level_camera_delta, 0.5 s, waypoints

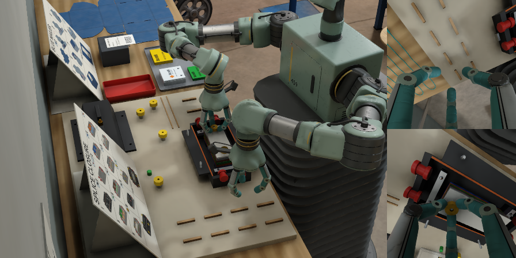R 36 1195 1504, 0 100 0, 23 0 -97, 19, tips 0 -18 146, 15 8 146, -15 9 145. L 113 1122 1152, 0 100 0, -26 0 97, 44, tips 0 30 147, 26 -15 147, -26 -15 147. Base. Camera 1291, -2 62 78, 100 2 0

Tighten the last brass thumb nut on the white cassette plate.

R500499500500502499507t500496500i504502500m496502500 L500500500500500500499t500500500i500500500m500500499 B500500500
